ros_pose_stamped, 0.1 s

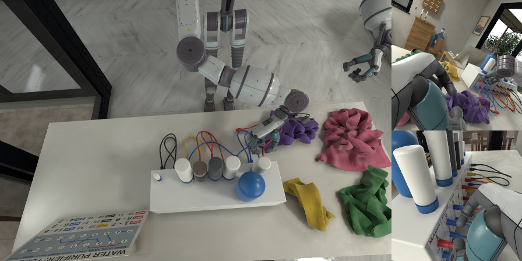R 806 51 122, 60 0 -80, 1 -100 1, 11, tips 21 36 132, 26 79 136, 9 55 83. L 473 486 191, 8 -90 -43, -98 0 -18, 12, tips 24 -35 133, 26 -81 135, 8 -55 93. Base. Camera 1081 -206 970, -43 -2 -90, 5 100 -5
right_pose: {position: {x: 0.8061, y: 0.0508, z: 0.1222}, orientation: {x: 0.949, y: 0.005, z: 0.315, w: 0.003}}
right_gripper: {position: 0.0106}
right_thumb: {thumb_x: 0.0206, thumb_y: 0.0360, thumb_z: 0.1324}
right_index: {index_x: 0.0261, index_y: 0.0788, index_z: 0.1355}
right_middle: {middle_x: 0.0088, middle_y: 0.0552, middle_z: 0.0825}
left_pose: {position: {x: 0.4729, y: 0.4857, z: 0.1906}, orientation: {x: 0.563, y: -0.631, z: 0.428, w: 0.319}}
left_gripper: {position: 0.0120}
left_thumb: {thumb_x: 0.0243, thumb_y: -0.0354, thumb_z: 0.1330}
left_index: {index_x: 0.0262, index_y: -0.0809, index_z: 0.1349}
left_middle: {middle_x: 0.0082, middle_y: -0.0548, middle_z: 0.0930}
base: {forward: 0.0000, left: 0.0000, turn_left: 0.000}

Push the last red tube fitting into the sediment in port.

right_pose: {position: {x: 0.7765, y: 0.0247, z: 0.1377}, orientation: {x: 0.939, y: 0.080, z: 0.335, w: -0.019}}
right_gripper: {position: 0.0131}
right_thumb: {thumb_x: 0.0236, thumb_y: 0.0350, thumb_z: 0.1333}
right_index: {index_x: 0.0259, index_y: 0.0816, index_z: 0.1353}
right_middle: {middle_x: 0.0088, middle_y: 0.0552, middle_z: 0.0895}
left_pose: {position: {x: 0.4727, y: 0.4853, z: 0.1908}, orientation: {x: 0.563, y: -0.631, z: 0.428, w: 0.319}}
left_gripper: {position: 0.0124}
left_thumb: {thumb_x: 0.0248, thumb_y: -0.0349, thumb_z: 0.1333}
left_index: {index_x: 0.0262, index_y: -0.0811, index_z: 0.1348}
left_middle: {middle_x: 0.0082, middle_y: -0.0547, middle_z: 0.0929}
base: {forward: 0.0001, left: 0.0000, turn_left: -0.001}
